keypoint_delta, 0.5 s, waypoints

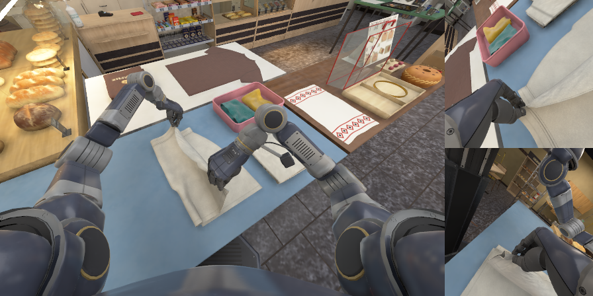R -2 430 170, -17 98 -12, -80 -21 -56, 0, tips 15 41 125, 22 53 126, 2 47 126, -13 47 122, -28 49 109. L -233 522 517, -21 97 -14, -80 -26 -55, 0, tips 16 -39 125, 21 -54 127, 6 -53 126, -13 -47 122, -28 -49 109. Base. Head 0 54. Camera 612, 0 81 58, 100 0 0

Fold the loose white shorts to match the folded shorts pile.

R536511516487497493487495494t505538480i496478490m503490494r500500500l500500500 L514504504488495496488497495t505461479i498525489m499512494r500499500l500500500 B500500500
